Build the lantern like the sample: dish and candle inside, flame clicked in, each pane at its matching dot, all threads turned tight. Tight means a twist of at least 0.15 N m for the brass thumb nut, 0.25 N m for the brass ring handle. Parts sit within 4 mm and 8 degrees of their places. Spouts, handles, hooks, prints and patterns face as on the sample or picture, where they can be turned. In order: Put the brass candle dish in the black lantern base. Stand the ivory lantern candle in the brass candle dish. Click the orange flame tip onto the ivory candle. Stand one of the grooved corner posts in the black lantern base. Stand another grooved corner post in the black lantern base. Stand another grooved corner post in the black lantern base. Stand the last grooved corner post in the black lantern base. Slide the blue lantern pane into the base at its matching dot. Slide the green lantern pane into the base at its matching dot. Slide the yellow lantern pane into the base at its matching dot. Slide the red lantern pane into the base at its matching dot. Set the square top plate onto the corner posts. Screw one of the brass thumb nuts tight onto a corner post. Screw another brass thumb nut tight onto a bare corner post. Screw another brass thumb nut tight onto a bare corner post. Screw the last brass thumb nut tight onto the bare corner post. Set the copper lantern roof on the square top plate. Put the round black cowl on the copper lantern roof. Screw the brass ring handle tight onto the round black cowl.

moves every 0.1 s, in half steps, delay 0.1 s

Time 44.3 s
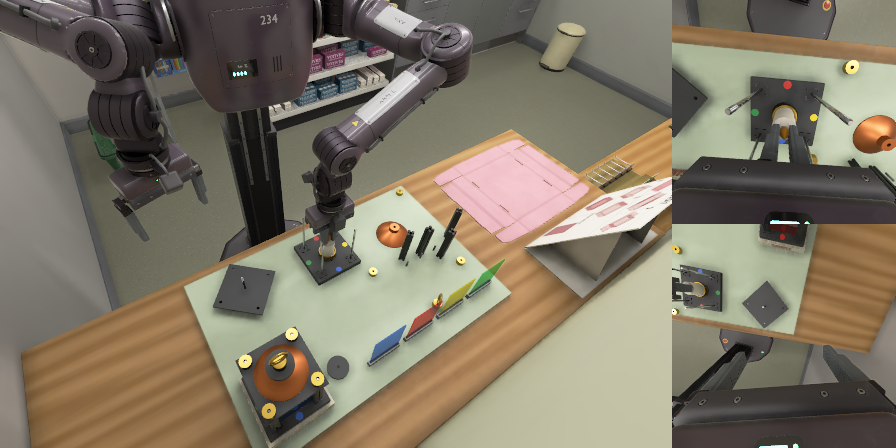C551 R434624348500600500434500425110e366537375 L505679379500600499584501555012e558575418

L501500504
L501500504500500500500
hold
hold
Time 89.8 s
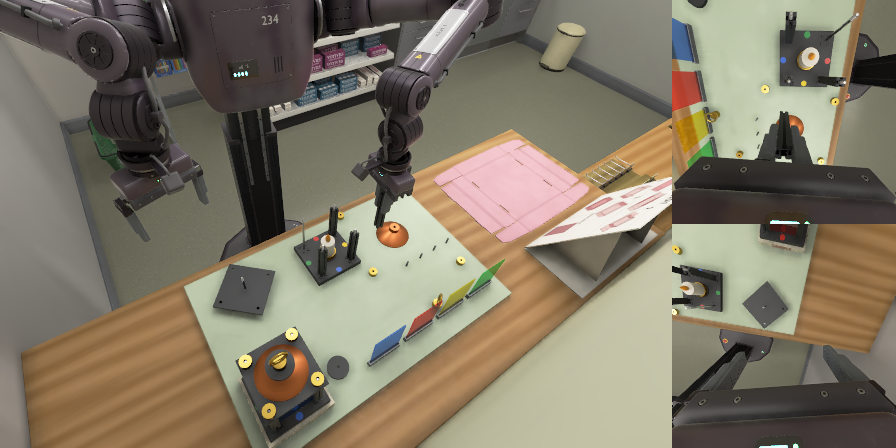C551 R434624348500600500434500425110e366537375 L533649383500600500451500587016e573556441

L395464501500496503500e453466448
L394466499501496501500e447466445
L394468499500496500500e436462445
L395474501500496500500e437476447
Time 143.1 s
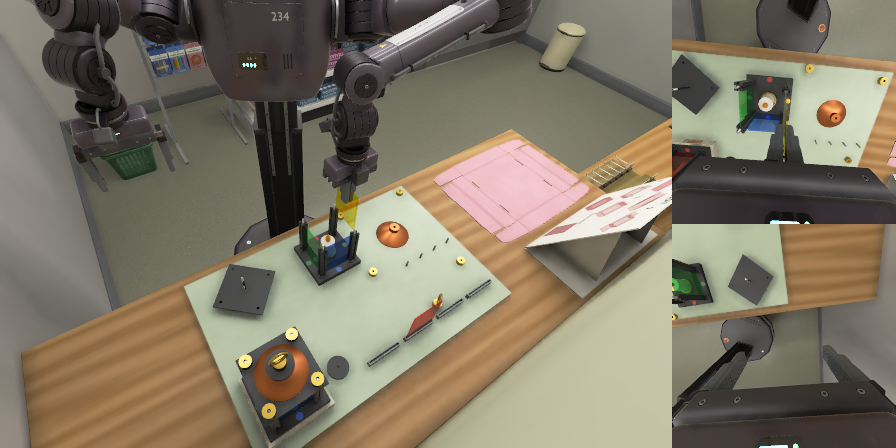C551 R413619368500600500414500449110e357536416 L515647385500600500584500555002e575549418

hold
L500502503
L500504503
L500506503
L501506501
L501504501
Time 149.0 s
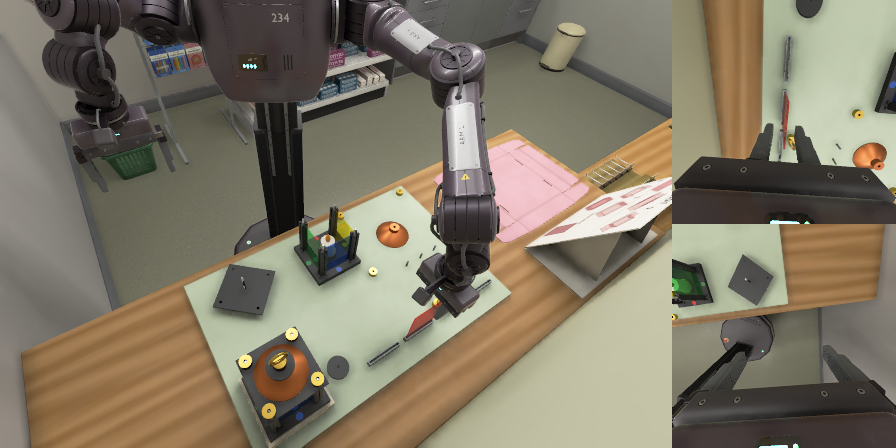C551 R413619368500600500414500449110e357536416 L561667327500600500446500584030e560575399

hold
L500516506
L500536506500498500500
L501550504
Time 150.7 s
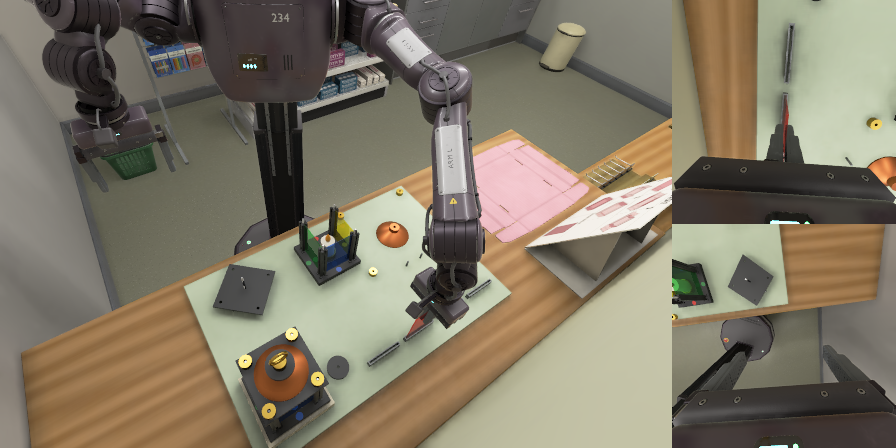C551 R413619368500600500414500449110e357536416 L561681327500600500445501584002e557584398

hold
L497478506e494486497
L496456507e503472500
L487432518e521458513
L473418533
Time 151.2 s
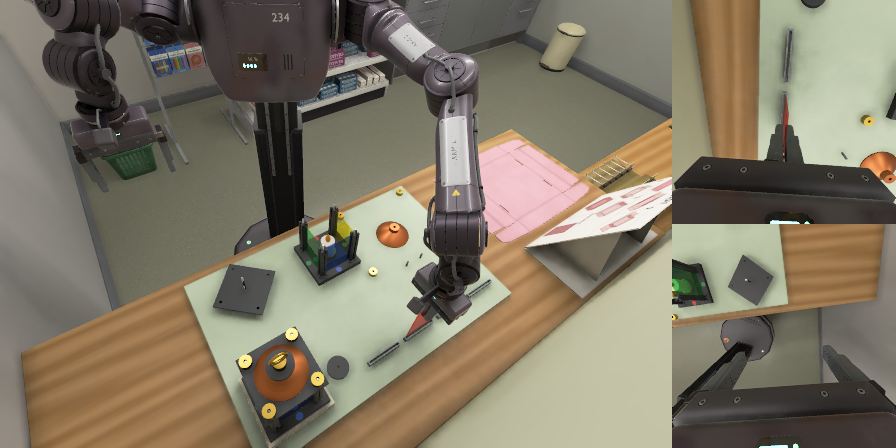C551 R413619368500600500414500449110e357536416 L560674328500600500446500584002e558580398

L455422548
L441438563e540460534
L431450570e530460530
L428454570e520458525
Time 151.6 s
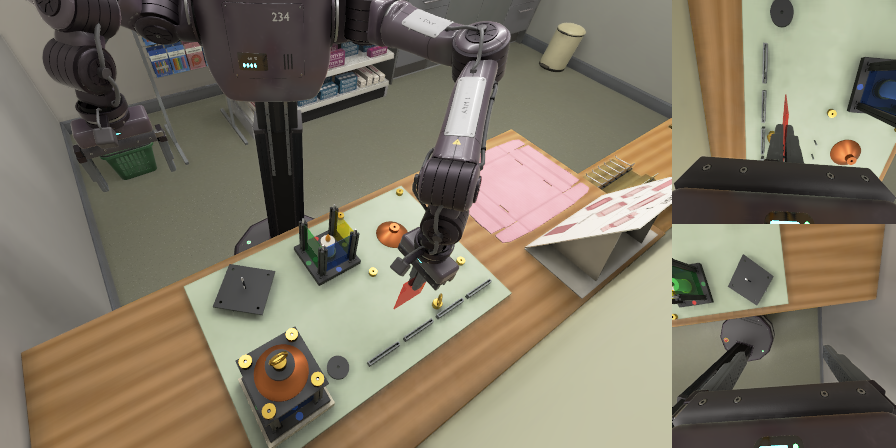C551 R413619368500600500414500449110e357536416 L550659339501600499446501584002e569569407

L430454571e511454523
L428456573e504452518
L428456573e500458514
L428456573e493456510
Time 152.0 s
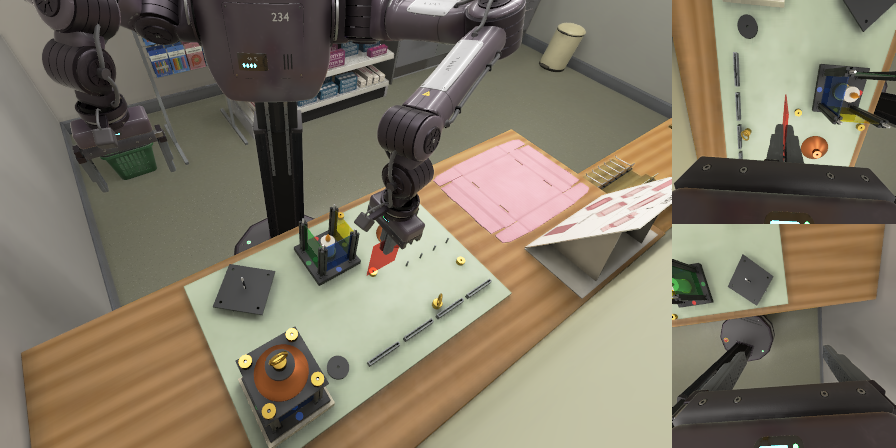C551 R413619368500600500414500449110e357536416 L534649355501600499446501584002e574559413

L430456571e489458509
L427458571e483456506
L426464573e480462500
L426468575e480474494
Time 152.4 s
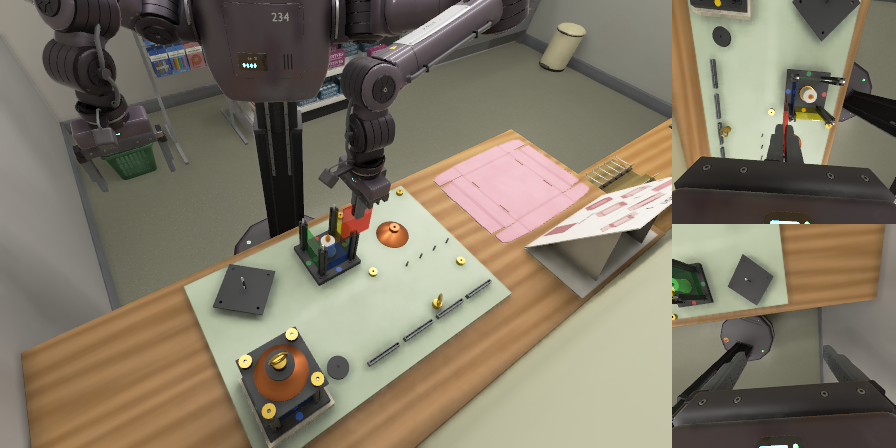C551 R413619368500600500414500449110e357536416 L518639370501600499446501584002e572549416

L426474575e473470493
L428482573e465464490
L445510555e470484482
L465534536
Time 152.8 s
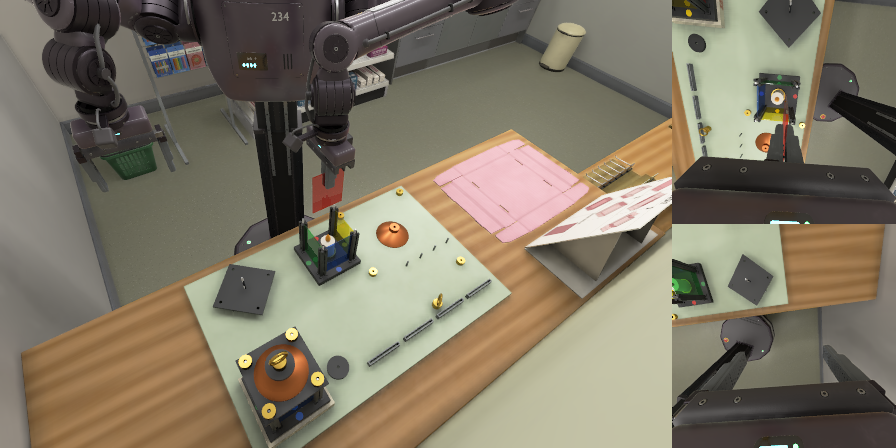C551 R413619368500600500414500449110e357536416 L502635386501600499446501584002e567541415

L485534516501498501500
L497524506
L501516501
L503510503
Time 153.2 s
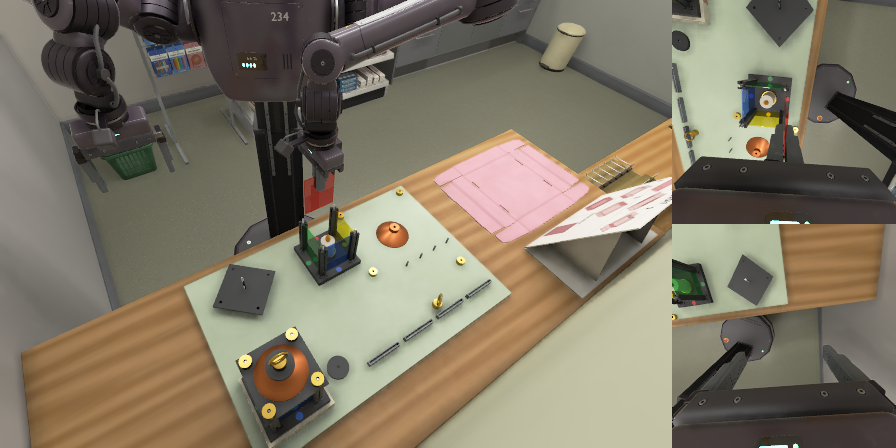C551 R413619368500600500414500449110e357536416 L499642389500600500445500583002e563543411

L501506504
L500502503
hold
hold
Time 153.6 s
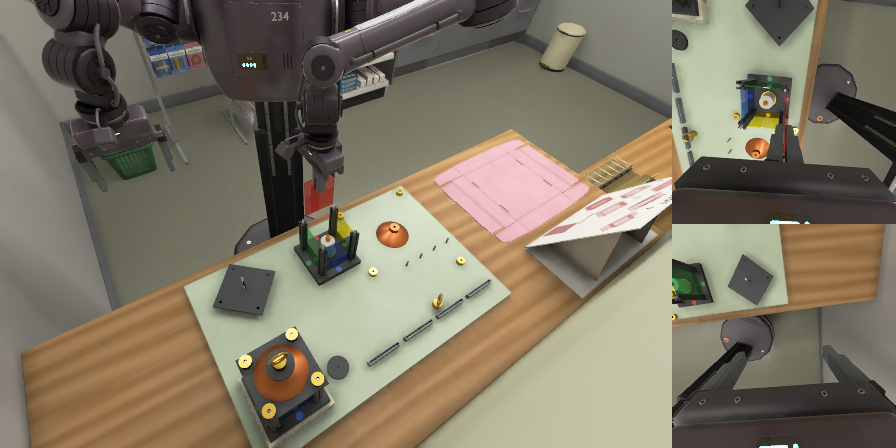C551 R413619368500600500414500449110e357536416 L499643389500600500445500583002e563544410

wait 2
L503498503
hold
L501498501
hold
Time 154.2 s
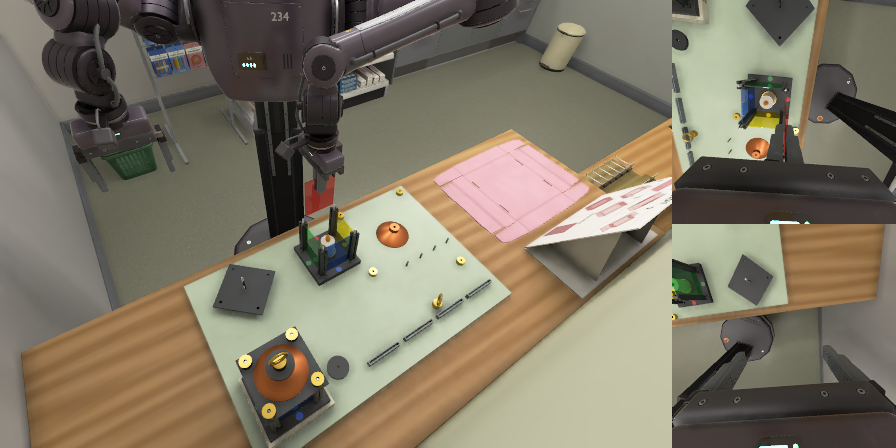C551 R413619368500600500414500449110e357536416 L499643389500600500445500583002e564544410

hold
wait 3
L501508501
L501518501
L501520501
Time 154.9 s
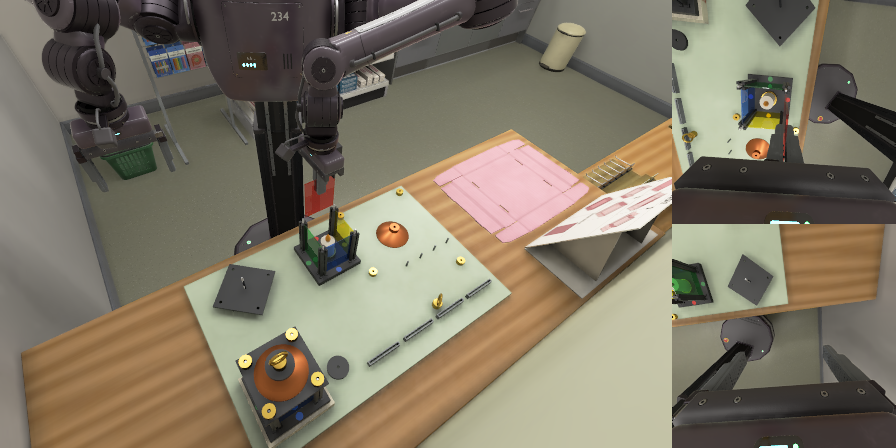C551 R413619368500600500414500449110e357536416 L499645389500600500445500583002e563545410

L501518501
L500514503
L500510503
hold
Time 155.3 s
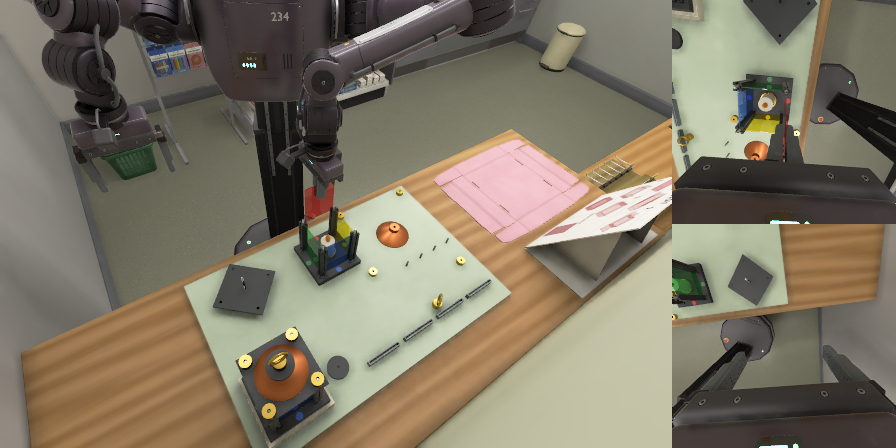C551 R413619368500600500414500449110e357536416 L499648389500600500445500583002e563547408

hold
hold
L501516501
L501534501e493514487
L501554504e489524480
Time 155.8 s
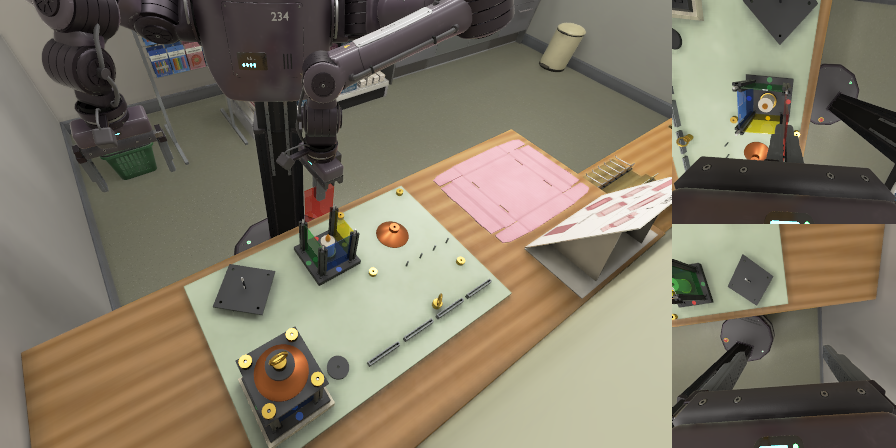C551 R413619368500600500414500449110e357536416 L499650388500600500445500583002e563548408

L500568503e487536476
L501574501e486542475
L503572503
L500558503
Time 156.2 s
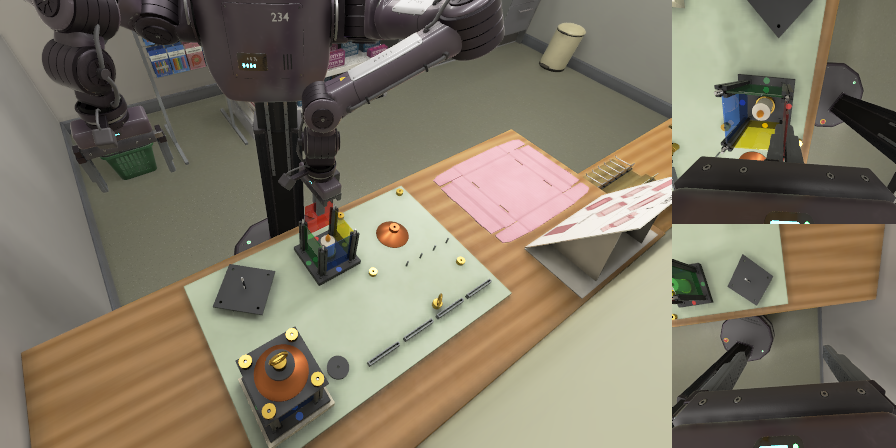C551 R413619368500600500414500449110e357536416 L499665388500600500445500583002e559555403

L500542503
L503526503
L501514501e507520499
L500510503e508524500
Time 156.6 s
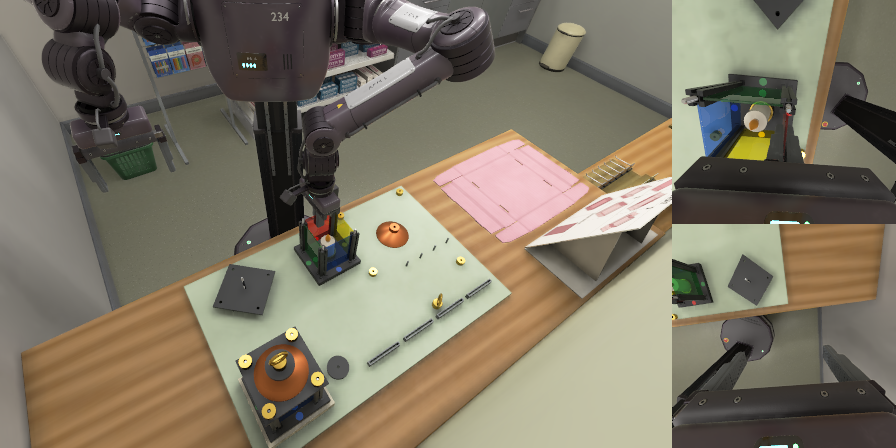C551 R413619368500600500414500449110e357536416 L499675389500600500445500583002e558562400

L500508503e504520499
Le506512500
L501500501
hold
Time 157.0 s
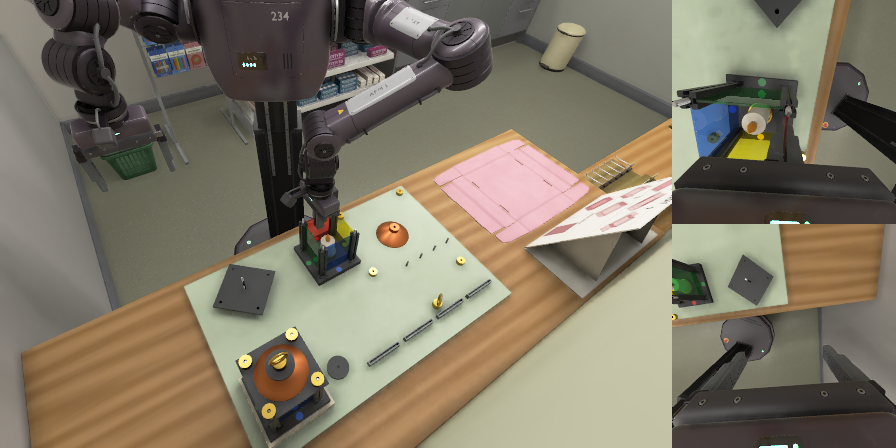C551 R413619368500600500414500449110e357536416 L499677389500600500445500583002e559566400

hold
L501500501500500500518
hold
hold
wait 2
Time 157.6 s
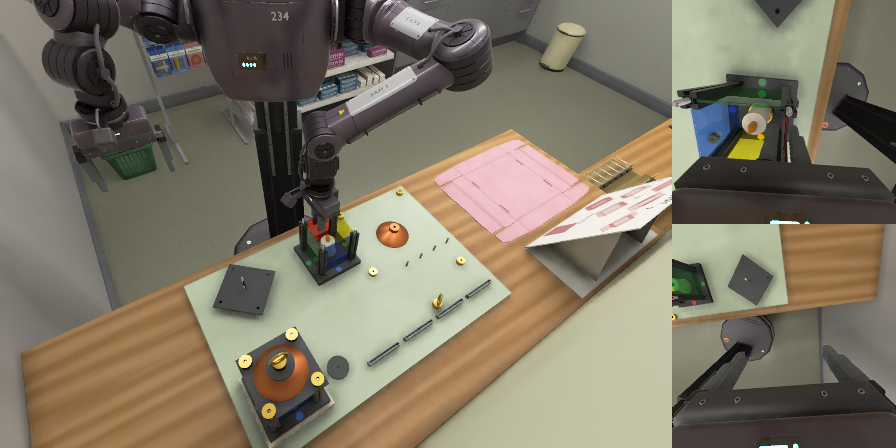C551 R413619368500600500414500449110e357536416 L499677388500600500445500583020e560566400

hold
hold
hold
L500480503
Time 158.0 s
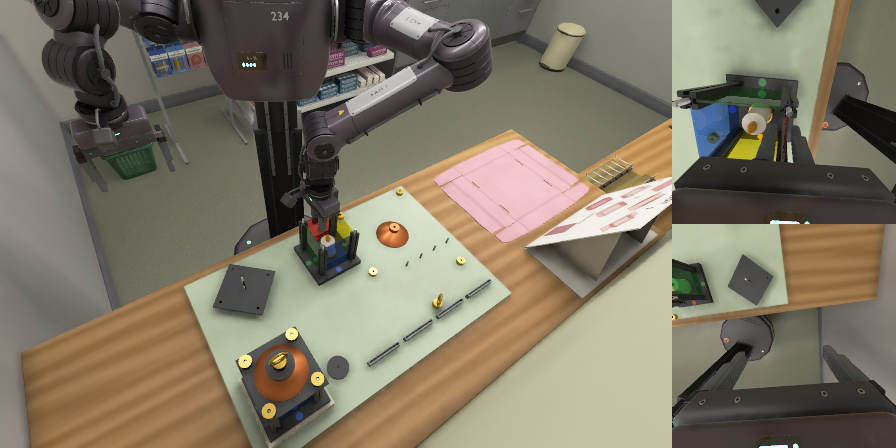C551 R413619368500600500414500449110e357536416 L499677389500600500445500583020e559566400

L499456501
L493428496500504500500
L483412486500510500516e493446510
L455436464500522500500e459458488
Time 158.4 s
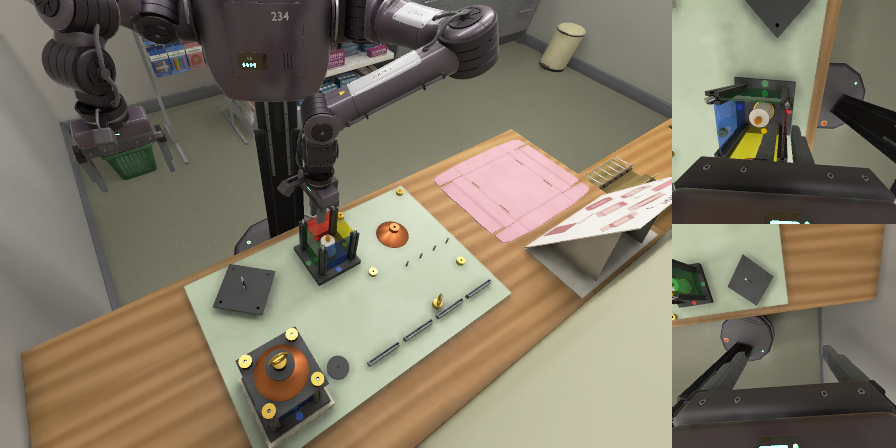C551 R413619368500600500414500449110e357536416 L498665387500600500447500585020e561561401

L426472441500534500500e425482465
L413500428500540500500e405502457
L410516426500540500500e398510461
L412522430500540500500e397514468
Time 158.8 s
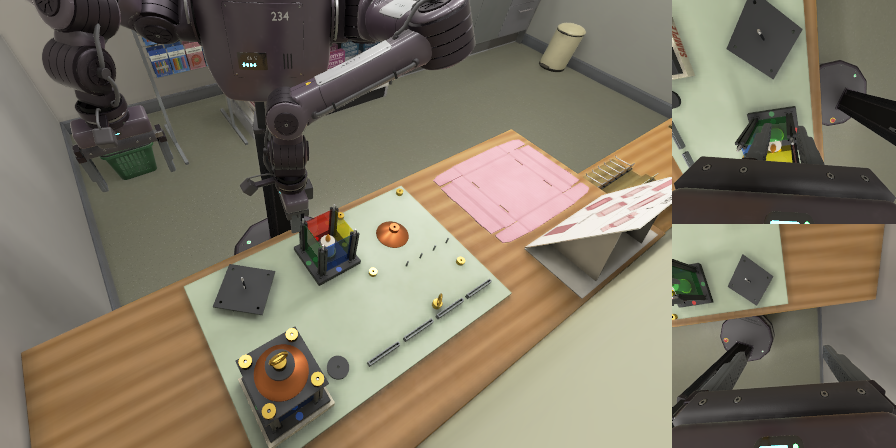C551 R413619368500600500414500449110e357536416 L481660374500600500471500596036e546556396

L415522433499540501500e392522475
L416524431499540501500e390526484
L420528433499540501500e387532492
L433538445499532501500e407544498
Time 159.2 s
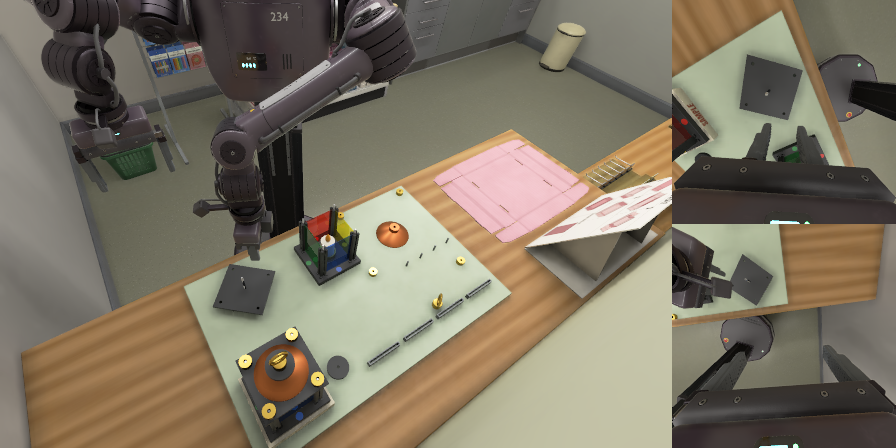C551 R413619368500600500414500449110e357536416 L462666358500600501501499600036e522560391

L454544461497522500500e436558499
L480540480e463552500
L500528497499502501500e490532499
L506512503e499516499
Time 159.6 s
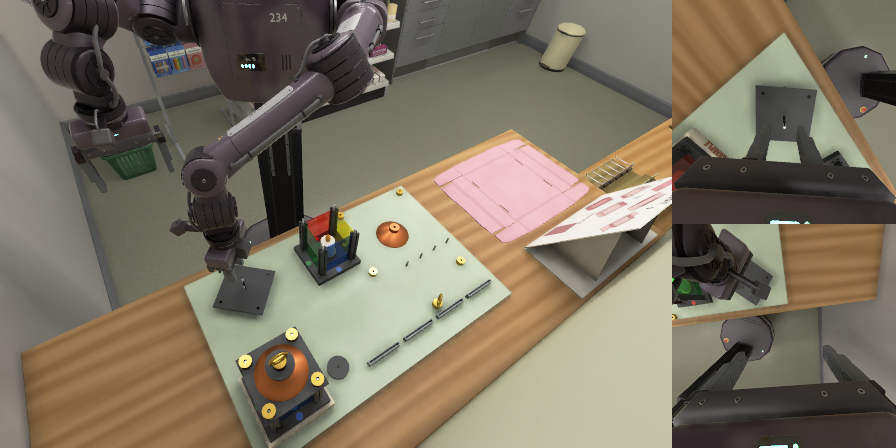C551 R412619368500600500414500449110e357536416 L453675350500600500515500599036e507570390

Le497508500
L501500504
hold
L503500503
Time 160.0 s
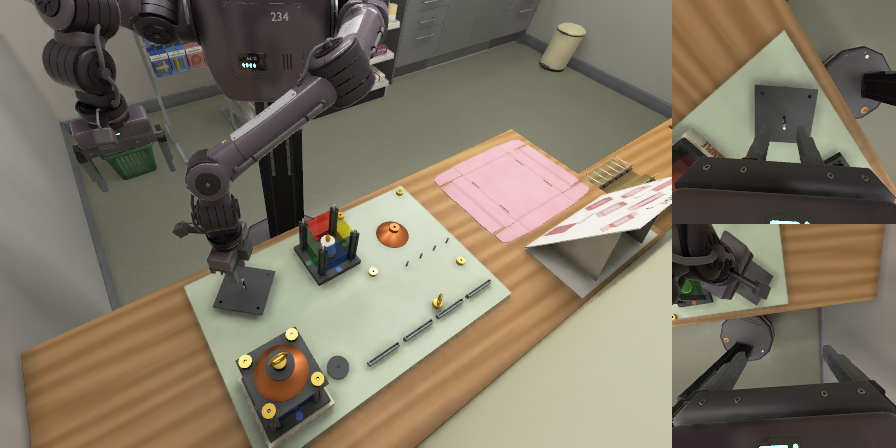C551 R413619368500600500414500449110e357536416 L453676350500600500515500599036e507572390

L511512503e506520497
L517524503500498500500e507530496
L514538503e500538500
L506548503e490550501
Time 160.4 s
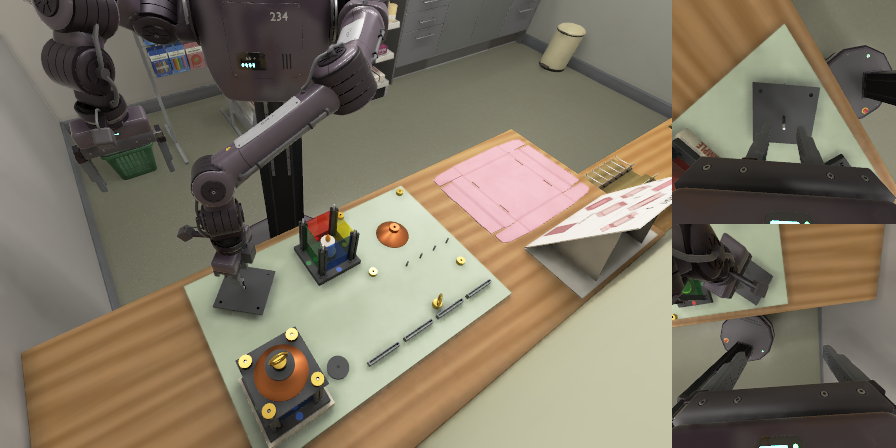C551 R413619368500600500414500449110e357536416 L455680350500600500514500599036e509575390

L501552504e486548506
L501546504e482540504
L503532503e487536504
L503520503
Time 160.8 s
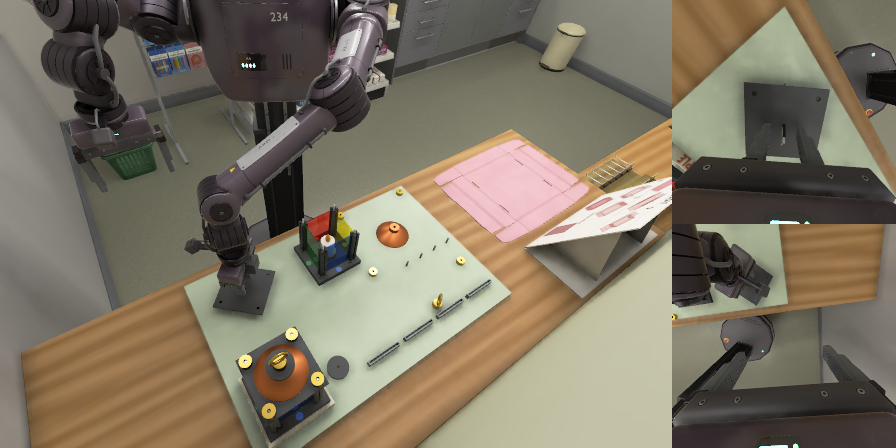C551 R413619368500600500414500449110e357536416 L455691351500600500514500599036e507584390

L503508503
hold
hold
L503498503500500500464
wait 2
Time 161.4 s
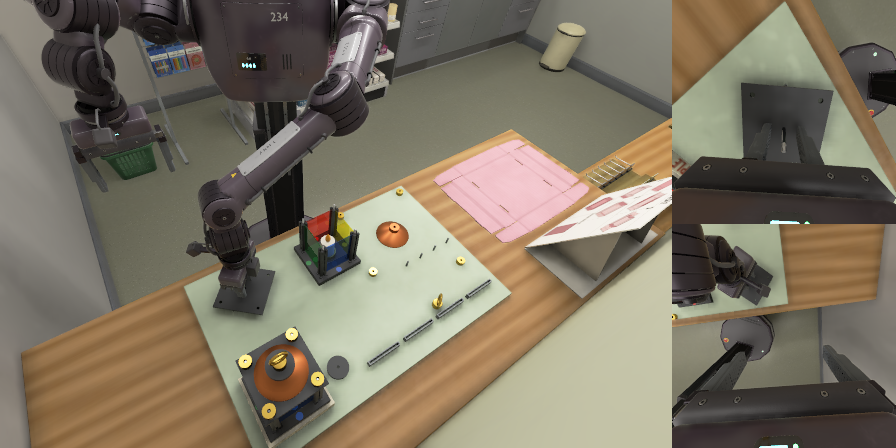C551 R413619368500600500414500449110e357536416 L455693350500600500514500599036e507587391

hold
hold
hold
hold
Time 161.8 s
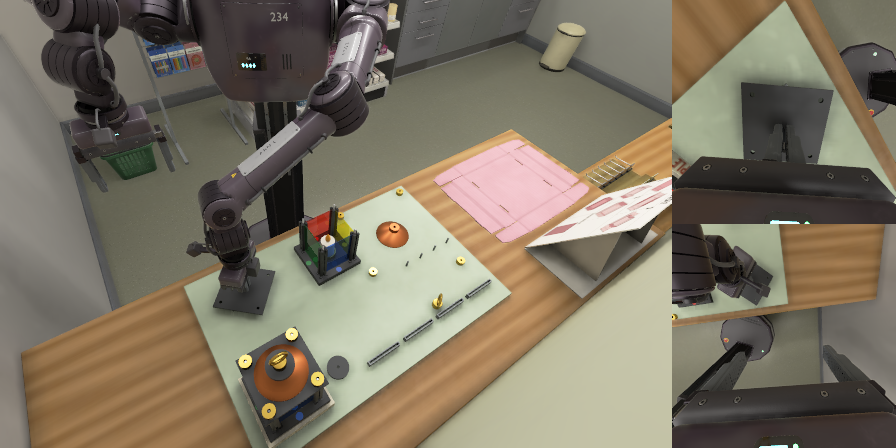C551 R413619368500600500414500449110e357536416 L455693350500600500514500599005e507587391

hold
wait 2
L504476504
L509452508500504500500
L526426517500512500500
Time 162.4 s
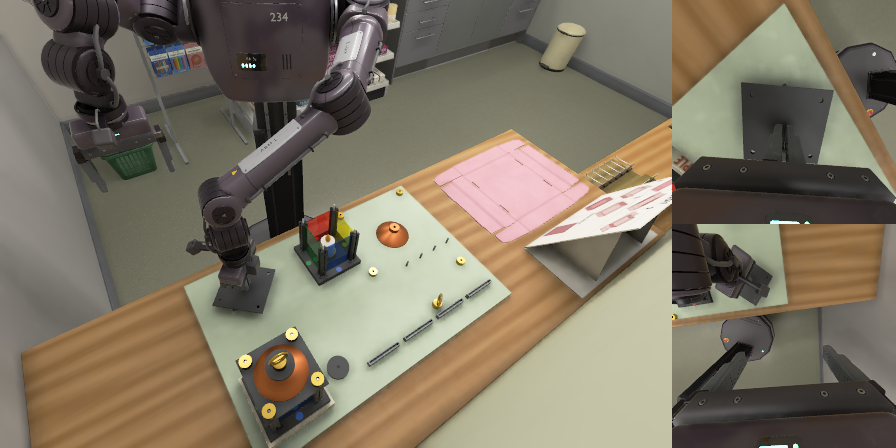C551 R413619368500600500414500449110e357536416 L455690351500600500515500599005e508586391

L544408527500520500500
L558404532500526500500
L565408539500530500500
L572414543501534501500e584432515
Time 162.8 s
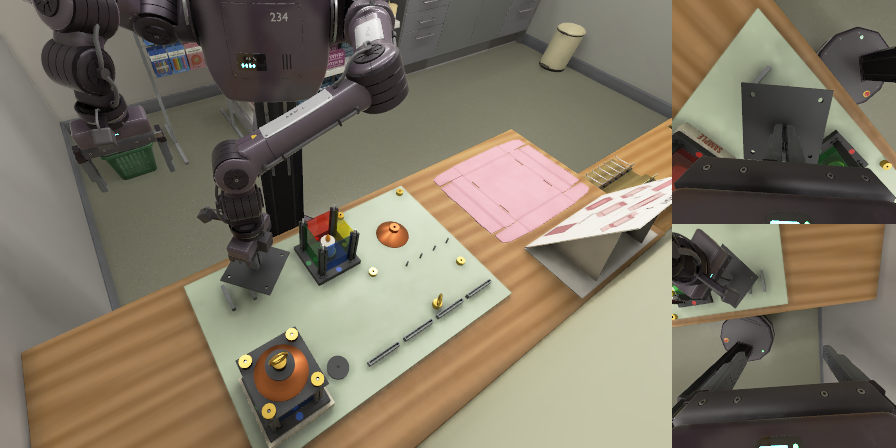C551 R413619368500600500414500449110e357536416 L465671356500600500531500595005e523573389

L578424546501538501500e584436524
L585442550500542500500e588452531
L594458556501544499500e587460538
L599468559501546499500e591466548
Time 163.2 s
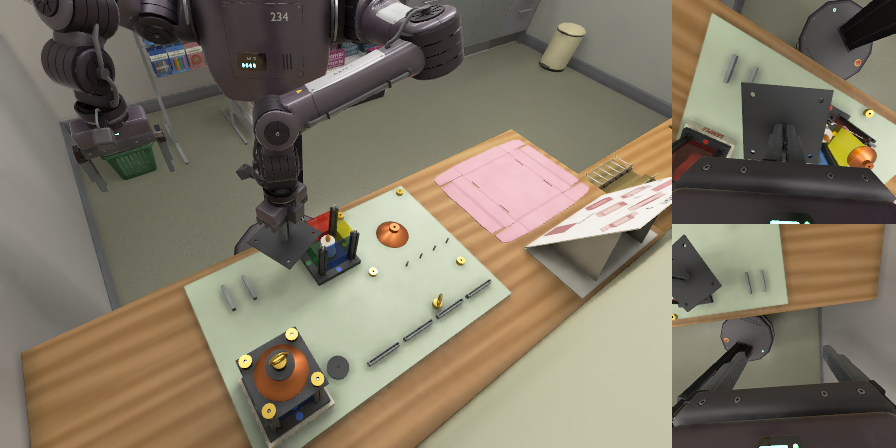C551 R413619368500600500414500449110e357536416 L483656366500600500558501581005e543559394

L598476557500546500500e589474555
L585494550500540500500e575488549
L565514539501532501500e554502536
L537522522501518499500
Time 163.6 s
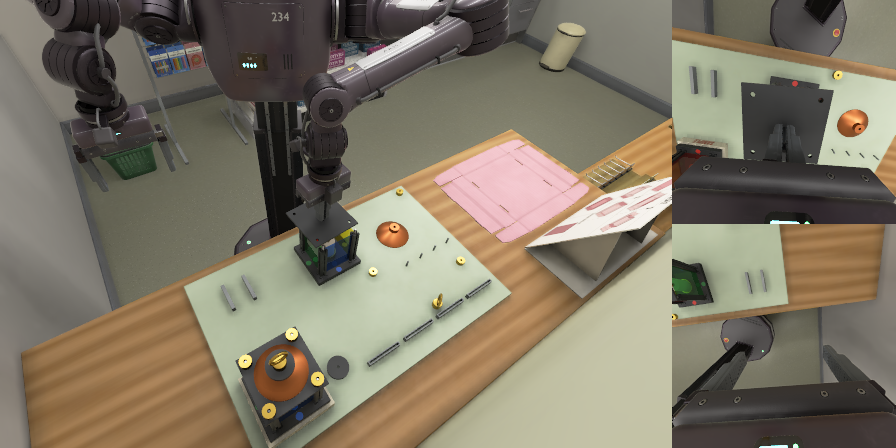C551 R413619368500600500414500449110e357536416 L503654378500600500581501559005e563553405

L511520508
L499516501500500500500
L497512500
L500504503
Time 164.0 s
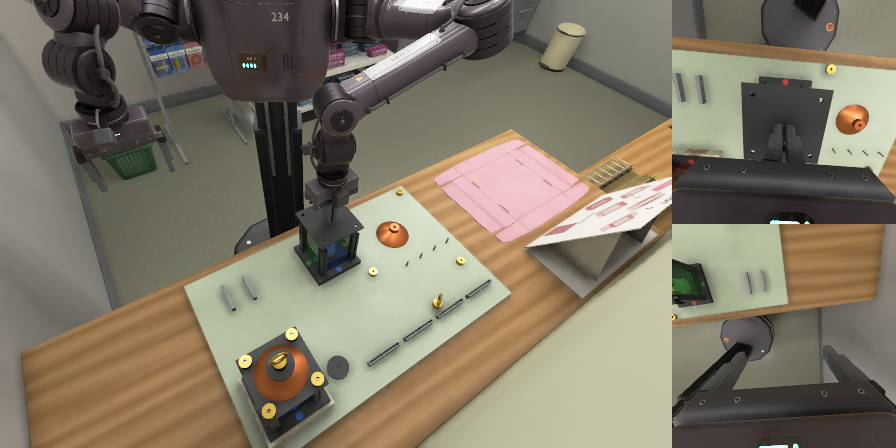C551 R413619368500600500414500449110e357536416 L506658379500600500584500554005e566556407

hold
hold
hold
hold
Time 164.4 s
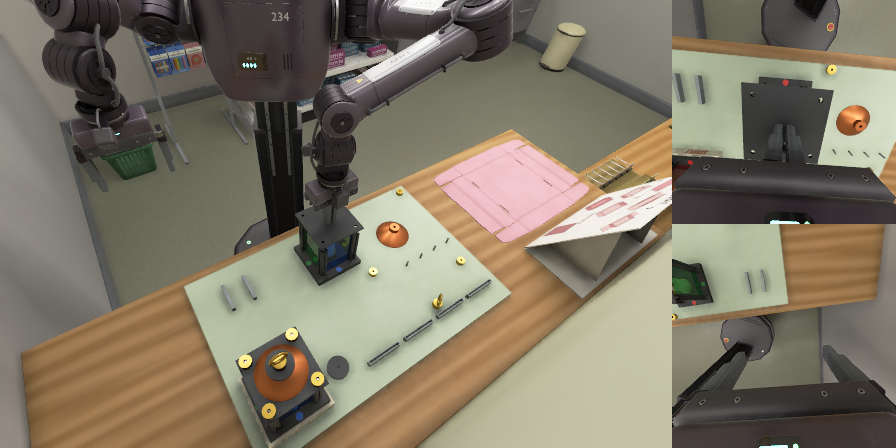C551 R413619368500600500414500449110e357536416 L506659379500600500584500555005e566556407

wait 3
L501500501
L503504500
L503506500
L501506501
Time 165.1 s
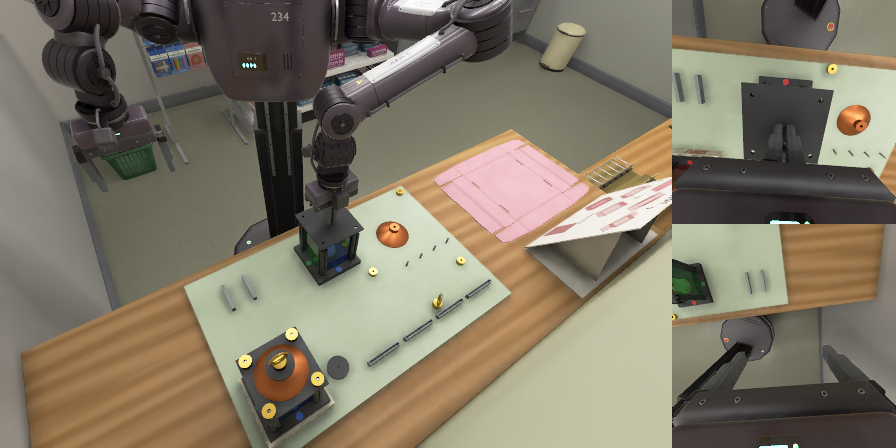C551 R413619368500600500414500449110e357536416 L506660379500600500584500555005e566556406

L500506503
L500506503
L500506503
L501506501
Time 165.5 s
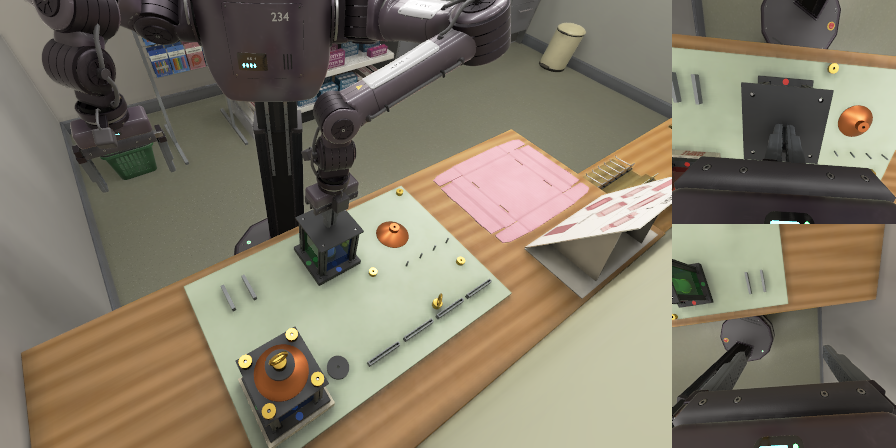C551 R413619368500600500414500449110e357536416 L506662379500600500584500555005e565558406

L501506501
L500506503
L500504503
hold
